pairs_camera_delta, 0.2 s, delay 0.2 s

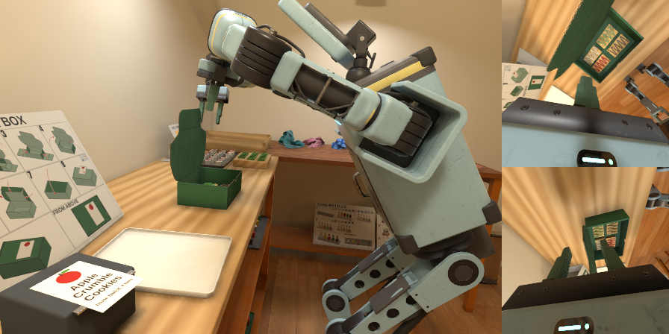R -152 -172 1183, -13 98 -11, 98 12 -15, 54. L -118 -175 938, -27 93 23, 93 20 30, 0. Base. Camera 326, 5 -98 -22

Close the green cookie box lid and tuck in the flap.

R: position x=+0 y=+0 z=+0 | L: position x=-54 y=-29 z=+30 rotation rx=-6.0 ry=+21.5 rz=+6.3
